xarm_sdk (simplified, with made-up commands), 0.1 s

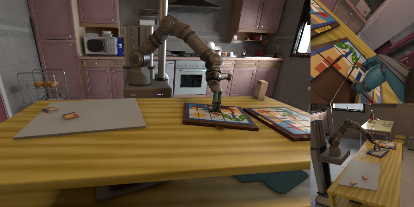R 505 297 851, 13 -5 -99, 94 -31 14, 41, tips 13 10 105, 18 62 105, 3 64 105. Base. Camera 1123 -36 1095, -93 12 -33, 12 99 2
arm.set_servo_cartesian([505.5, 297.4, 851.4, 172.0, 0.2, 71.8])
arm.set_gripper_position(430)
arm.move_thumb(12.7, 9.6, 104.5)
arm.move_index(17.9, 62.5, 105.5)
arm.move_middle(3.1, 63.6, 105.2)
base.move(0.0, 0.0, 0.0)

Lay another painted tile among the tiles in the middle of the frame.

arm.set_servo_cartesian([505.1, 297.4, 848.1, 171.9, 0.2, 71.9])
arm.set_gripper_position(274)
arm.move_thumb(13.4, 16.3, 104.4)
arm.move_index(17.8, 59.0, 104.9)
arm.move_middle(3.2, 62.1, 105.0)
base.move(0.0, 0.1, 0.0)
